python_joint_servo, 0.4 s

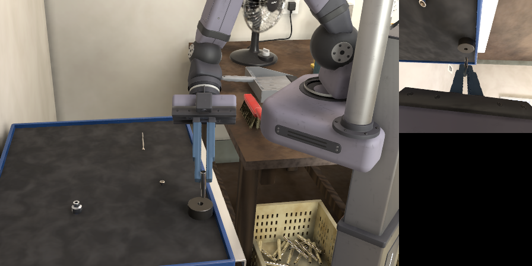R joints -39 25 137 79 52 -155, 156 349 89, -45 63 -63, -83 -56 3, 10. Torso joints 810. Camera -334 1076 634, 51 -73 -46, -81 -58 3
arm.servo_j([-0.681, 0.432, 2.400, 1.380, 0.905, -2.699])
arm.gripper.move(0.010)
torso.move(0.810)

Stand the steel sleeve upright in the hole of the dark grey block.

arm.servo_j([-0.669, 0.454, 2.444, 1.461, 0.884, -2.807])
arm.gripper.move(0.000)
